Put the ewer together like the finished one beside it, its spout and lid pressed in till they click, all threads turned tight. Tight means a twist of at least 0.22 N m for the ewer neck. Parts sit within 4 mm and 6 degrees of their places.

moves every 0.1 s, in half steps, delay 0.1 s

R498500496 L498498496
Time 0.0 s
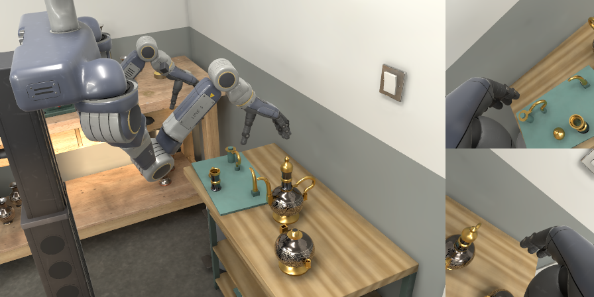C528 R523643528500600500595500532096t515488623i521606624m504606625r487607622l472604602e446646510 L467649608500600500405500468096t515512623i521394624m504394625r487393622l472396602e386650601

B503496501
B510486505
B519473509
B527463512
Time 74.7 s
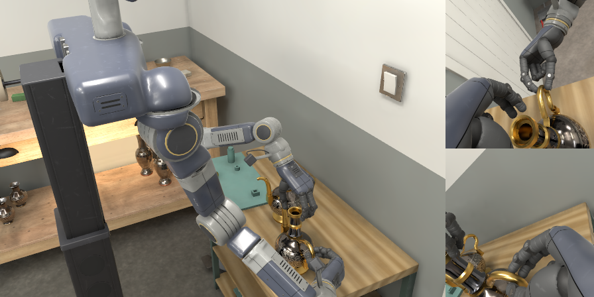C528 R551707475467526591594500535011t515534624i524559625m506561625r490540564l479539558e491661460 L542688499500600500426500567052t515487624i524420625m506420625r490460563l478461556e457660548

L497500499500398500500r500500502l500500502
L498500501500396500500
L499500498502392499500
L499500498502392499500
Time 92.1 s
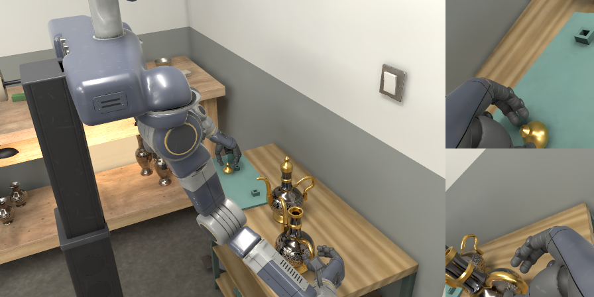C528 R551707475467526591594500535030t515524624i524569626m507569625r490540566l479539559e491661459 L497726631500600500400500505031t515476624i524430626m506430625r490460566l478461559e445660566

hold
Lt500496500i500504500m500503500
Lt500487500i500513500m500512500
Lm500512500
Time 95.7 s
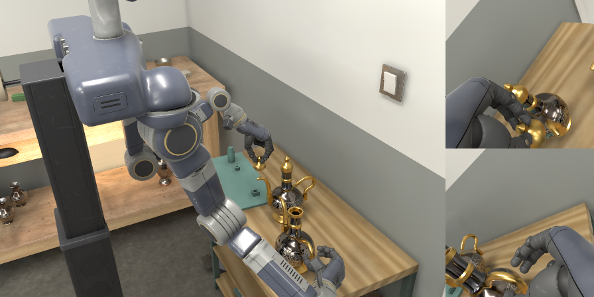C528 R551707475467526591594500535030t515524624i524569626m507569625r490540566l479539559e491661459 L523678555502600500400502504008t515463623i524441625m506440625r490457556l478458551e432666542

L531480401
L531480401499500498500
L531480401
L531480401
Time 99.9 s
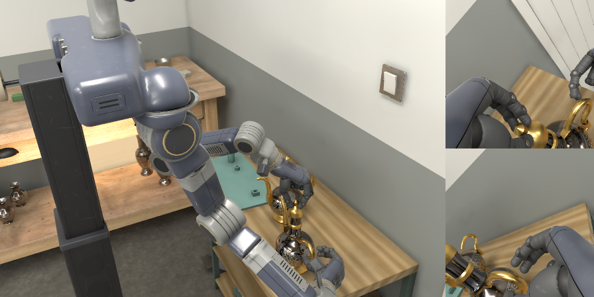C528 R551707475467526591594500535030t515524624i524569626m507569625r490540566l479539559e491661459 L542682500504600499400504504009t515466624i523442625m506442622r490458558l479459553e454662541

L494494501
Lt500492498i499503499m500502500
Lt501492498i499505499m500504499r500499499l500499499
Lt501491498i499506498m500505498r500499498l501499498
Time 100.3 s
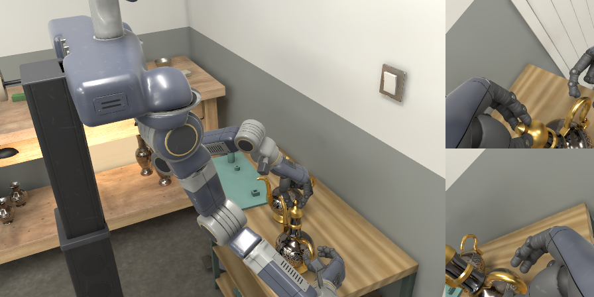C528 R551707474467526591594500535030t515524624i524569626m507569625r490540566l479539559e491661459 L542681500503600500400503504009t515465624i524441625m506440624r490459560l478460555e454662541

Lt501493498i499505498m500504498
Lt500498499i500501499m500501499r500501500l500501500
Lt500501500i500498500m500499500r500501501l500501502
Lt500502500i500497500m500497500
Lt500503500i500496500m500496500r500500501l500500501
Lt500504500i500496500m500496500
Lt500509500i500492500m500492501r500500502l500500502
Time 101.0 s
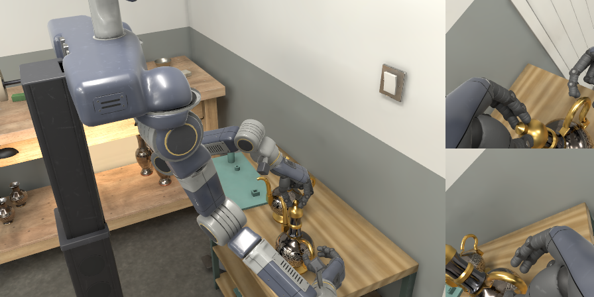C528 R551707475467526591594500535030t515524624i524569626m507569625r490540566l479539559e491661459 L542681500503600500400503504014t515467624i524438625m506438624r490459560l478460555e454662541

Lt500508500r500500503
Lt500506500i500495500r500499503l500500503
Lr500500502
R499498498 L498496501r500500502
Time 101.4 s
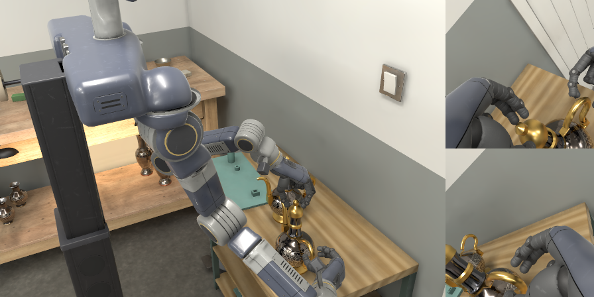C528 R551707475467526591594500535030t515524624i524569626m507569625r490540566l479539559e491661459 L542681500503600499400503504030t515475624i524431625m506430625r490459563l478460557e454662541

R504494483 L498482501m501500500l501500501
R511488465 L497466499r500500502
R518482446 L497448499r500501501
R523480433 L492436497r500501501l500501501
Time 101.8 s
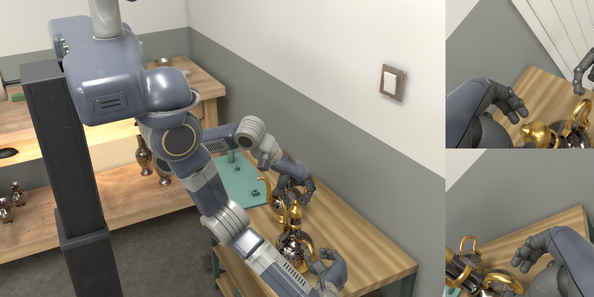C528 R552706471467526591594500535030t515524624i524569626m507569625r490540566l479539559e494660458 L542677500503600499400503504031t515476624i524430625m506430625r490459565l479460558e456661541

R524480431 L472436490
R520480437 L453444483
R514484452 L446458480
R509488470 L449472483
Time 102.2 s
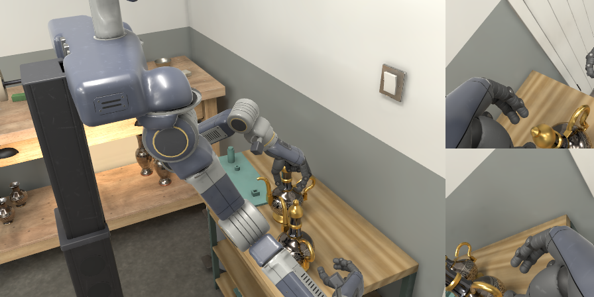C528 R558702456467526591594500535030t515524624i524569626m506569625r490540566l479539559e504657449 L537664498503600499400503504032t515476624i524430625m507430625r490460566l478461559e460660539

R503494488 L459484487
L473490492
R499498503 L486494497
hold
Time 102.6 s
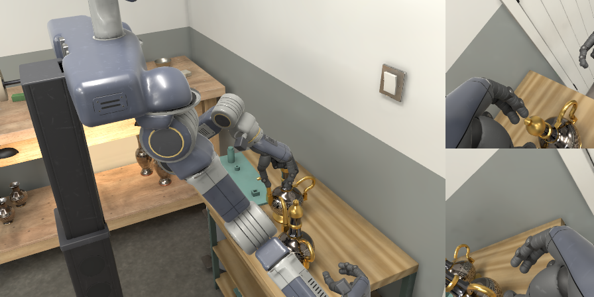C528 R559700452467526591594500535030t515524624i524569626m507569625r490540566l479539559e507656445 L528660494503600500400503504032t515476624i524430625m507430625r490460566l478461559e459660538

hold
hold
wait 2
R495498504
hold
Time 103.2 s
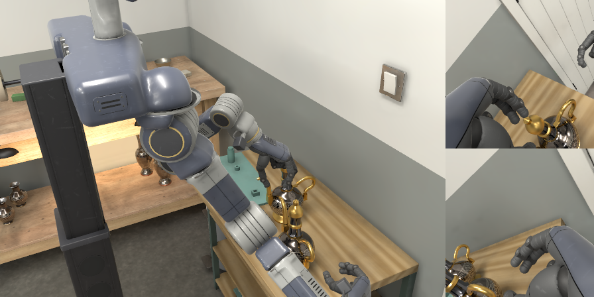C528 R559700452467526591594500535030t515524624i524569626m507569625r490540566l479539559e507656446 L528660494503600500400503504032t515476624i524430625m507430625r490460566l478461559e459660538

hold
hold
hold
hold
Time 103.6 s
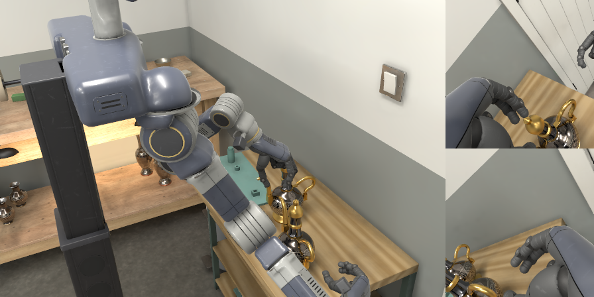C528 R559700452466526591594500535030t515524624i524569626m507569625r490540566l479539559e507656446 L528660494503600500400503504032t515476624i524430625m507430625r490460566l478461559e459660538

hold
hold
hold
hold
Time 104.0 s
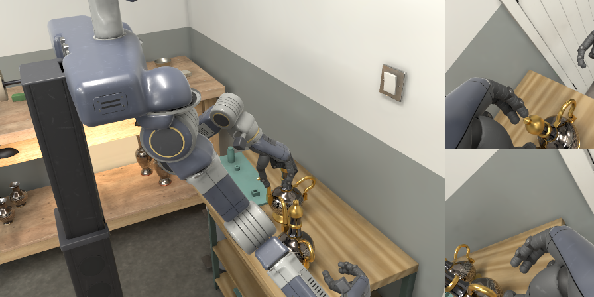C528 R559700452467526591594500535030t515524624i524569626m507569625r490540566l479539559e507656446 L528660494503600500400503504032t515476624i524430625m507430625r490460566l478461559e459660538

hold
hold
hold
hold
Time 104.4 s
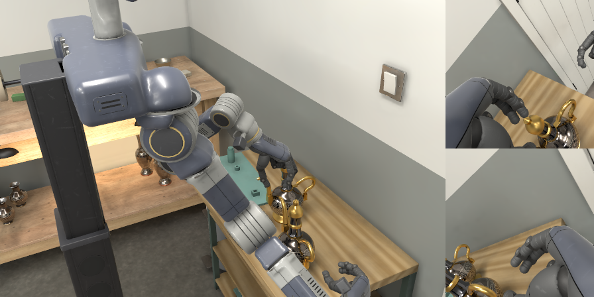C528 R559700452467526591594500535030t515524624i524569626m507569625r490540566l479539559e507656446 L528660494503600500400503504032t515476624i524430625m507430625r490460566l478461559e459660538

done
